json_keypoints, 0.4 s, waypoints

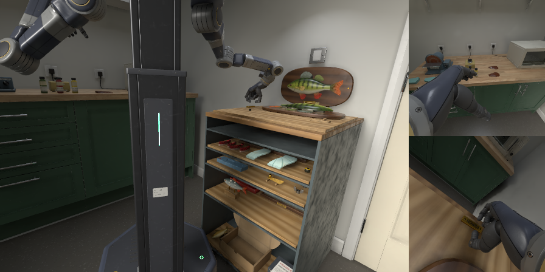R 351 -611 898, 0 0 -100, 88 47 0, 16, tips 17 26 106, 17 69 108, 6 44 75, -10 40 66, -22 39 59. L 399 318 1209, 51 -39 -76, -77 -61 -21, 96, tips 15 12 123, 21 -106 124, 4 -106 125, -13 -107 122, -28 -104 102. Base. Camera -754 39 1010, 92 -29 -26, -29 -96 4
{"right": {"points": [350.1, -611.2, 1018.1, 335.1, -619.6, 898.0, 366.4, -602.7, 898.2], "thumb": [17.2, 25.6, 106.3], "index": [17.3, 68.7, 108.1], "middle": [6.2, 43.6, 74.6], "ring": [-9.9, 40.2, 65.8], "little": [-21.8, 39.0, 59.5]}, "left": {"points": [337.8, 364.9, 1300.5, 354.9, 283.0, 1196.8, 443.9, 353.4, 1220.7], "thumb": [15.0, 12.0, 123.1], "index": [21.1, -105.6, 124.2], "middle": [4.0, -106.2, 125.3], "ring": [-12.6, -106.9, 121.5], "little": [-28.2, -104.4, 102.2]}, "base": [0.0, 0.0, 0.000]}

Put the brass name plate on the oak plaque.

{"right": {"points": [360.5, -606.1, 987.4, 344.7, -613.8, 867.4, 376.7, -597.9, 867.5], "thumb": [17.1, 25.1, 106.6], "index": [17.2, 68.8, 108.1], "middle": [6.0, 43.7, 74.9], "ring": [-9.9, 40.2, 65.6], "little": [-21.3, 38.9, 58.8]}, "left": {"points": [338.0, 365.2, 1300.2, 355.2, 283.2, 1196.6, 444.2, 353.6, 1220.5]}}
